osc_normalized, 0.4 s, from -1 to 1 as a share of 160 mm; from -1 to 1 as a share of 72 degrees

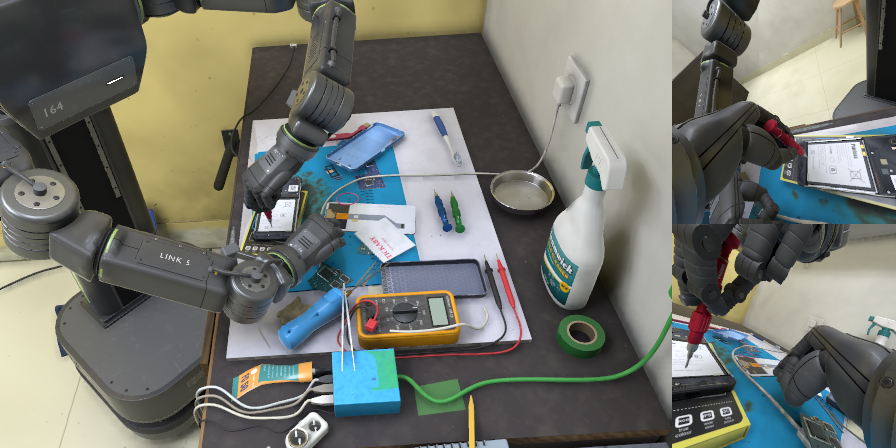R 554 129 38, -27 67 -69, 19 74 64, 0, tips 18 36 68, 15 37 103, 5 36 63, -8 34 55, -18 32 50. L 472 84 89, -12 5 -99, 32 95 1, 4, tips 14 -31 104, 20 -51 106, 5 -45 103, -9 -36 47, -19 -35 43. Camera 1048 -332 707, -51 51 -69, 73 68 -5

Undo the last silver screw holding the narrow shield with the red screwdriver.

[0.000, 0.000, 0.000, 0.000, 0.000, 0.000, 1.00, 0.000, 0.000, 0.000, 0.000, 0.000, 0.000, 0.000, 0.000, 0.000, 0.000, 0.000, 0.000, 0.000, 0.000, 0.000, -0.012, 0.007, -0.002, 0.003, -0.006, -0.189, 1.00, 0.000, 0.000, 0.000, 0.000, 0.000, 0.000, 0.000, 0.000, 0.000, 0.000, 0.000, 0.000, 0.000, 0.000, 0.000]
